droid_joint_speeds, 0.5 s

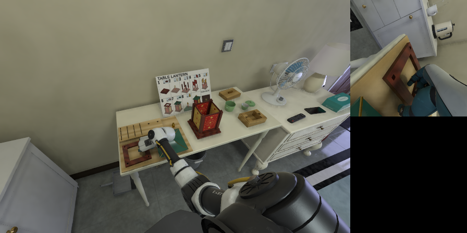R joints 20 5 75 40 -64 -96, 565 -186 25, 49 -10 -86, 21 98 0, 29, tips 15 17 125, 15 77 125, 6 43 74, -10 40 66, -21 39 59. Torso joints 445. Base. Head -34 43. Camera 60 -50 752, 60 -41 -69, -57 -82 0

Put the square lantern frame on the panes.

[0.00, 0.00, 0.00, 0.00, 0.00, 0.00, 0.81, 0.000, 0.015, 0.001, 0.000, -0.014, 0.000, 0.000, 0.000, 0.000, 0.000, 0.000, 0.000, 0.000, 0.000, 0.000, 0.000, 0.000, 0.000, 0.000, 0.00, 0.00]
